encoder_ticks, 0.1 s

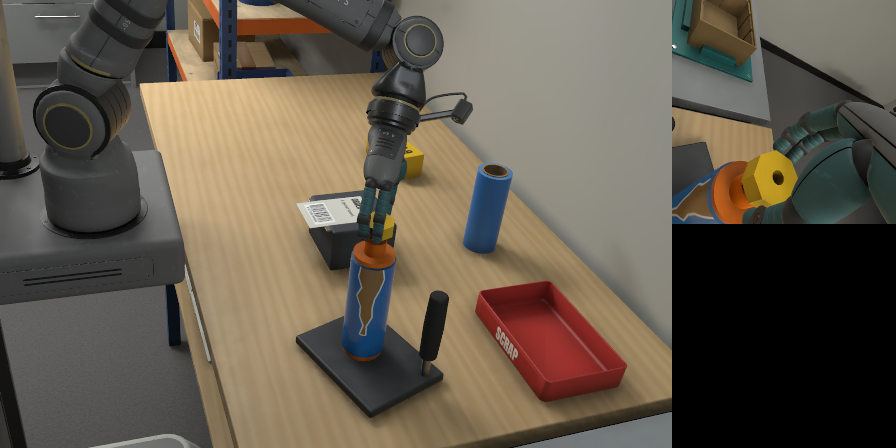R joints 24 21 0 92 -36 79 115, 394 -263 224, 1 0 -100, -62 -79 -1, 48, tips 12 9 105, 20 70 105, 5 70 105. Torso joints 573. Base. Camera 71 -967 707, 30 79 -54, 95 -30 8
2318,2291,2044,3095,1638,2949,3360,48,12,9,105,20,70,105,5,70,105,573,0,0,2048

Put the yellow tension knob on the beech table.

2318,2444,1995,2870,1782,3185,3592,49,12,9,105,20,70,105,5,71,105,573,0,0,2048
